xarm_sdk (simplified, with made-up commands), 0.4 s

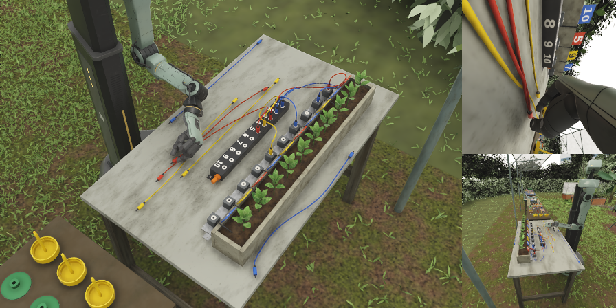R -52 -457 829, -85 -5 -52, 5 -100 3, 8, tips 19 37 149, 21 76 150, 8 52 90, -13 48 80. Base. Camera -545 -1541 2270, 36 52 -77, 83 -56 0
arm.set_servo_cartesian([-52.5, -456.7, 828.8, 177.1, 58.5, 0.2])
arm.set_gripper_position(59)
arm.move_thumb(19.4, 37.0, 148.6)
arm.move_index(21.1, 75.8, 149.6)
arm.move_middle(8.2, 52.3, 89.6)
arm.move_ring(-13.3, 48.4, 79.6)
base.move(0.0, 0.0, 0.0)

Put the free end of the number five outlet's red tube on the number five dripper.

arm.set_servo_cartesian([-55.0, -441.6, 822.8, 177.1, 58.5, -2.1])
arm.set_gripper_position(58)
arm.move_thumb(19.2, 37.7, 148.6)
arm.move_index(21.0, 76.1, 149.6)
arm.move_middle(8.1, 52.5, 88.8)
arm.move_ring(-13.3, 48.4, 79.7)
base.move(0.1, 0.0, 0.0)
